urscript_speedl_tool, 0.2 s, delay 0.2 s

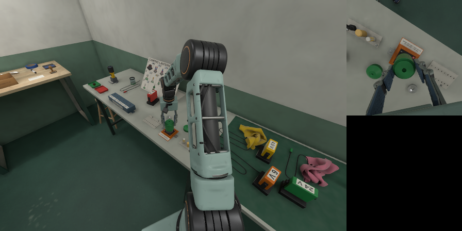R -25 598 606, 0 100 1, -100 0 -7, 57. Base. Camera 690, 0 66 75, 100 0 0

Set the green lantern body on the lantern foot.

speedl(in_tool([0.001, 0.000, 0.011, 0.00, 0.00, 0.00]), a=5)
rq_move(161)
set_base([0.000, 0.000, 0.00])
